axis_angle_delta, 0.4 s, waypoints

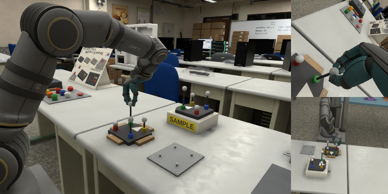R 476 100 106, 0 0 -100, 3 100 0, 12, tips 12 25 104, 18 51 105, 3 49 105. Base. Camera 34 -434 326, 67 69 -28, 72 -69 2

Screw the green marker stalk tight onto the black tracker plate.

position: -0.1 -0.1 0.0; rotation: 0.00 0.00 -1.00 56.7; gripper: 0.0; thumb: 0.3 1.3 -0.4; index: 0.0 -0.8 -0.3; middle: 0.0 -0.1 -0.1
base: 0.0 0.0 0.0
